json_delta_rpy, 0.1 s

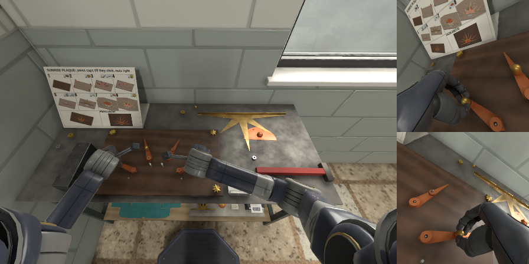R 419 19 49, -5 9 -99, 99 -14 -6, 6, tips 15 37 123, 24 59 124, 6 58 124, -10 43 56, -22 42 51. L 420 338 51, 3 3 -100, -80 -60 -4, 7, tips 15 -37 123, 24 -60 125, 6 -58 124, -10 -43 56, -22 -41 51. Base. Head 0 53. Camera 107 1 680, 60 0 -80, 0 -100 0

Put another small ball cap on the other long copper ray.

{"right": {"position": {"x": 0.1, "y": 0.0, "z": -2.4}, "grip": 0.00, "index": {"index_x": -0.1, "index_y": -1.5, "index_z": -1.0}}, "left": {"position": {"x": 0.1, "y": -0.1, "z": -3.0}, "rotation": {"roll": -0.1, "pitch": -0.1, "yaw": -0.3}, "grip": 0.01, "thumb": {"thumb_x": 0.1, "thumb_y": -1.6, "thumb_z": -0.2}, "index": {"index_x": -0.2, "index_y": 1.9, "index_z": -0.2}, "middle": {"middle_x": 0.1, "middle_y": 1.1, "middle_z": -0.2}}}
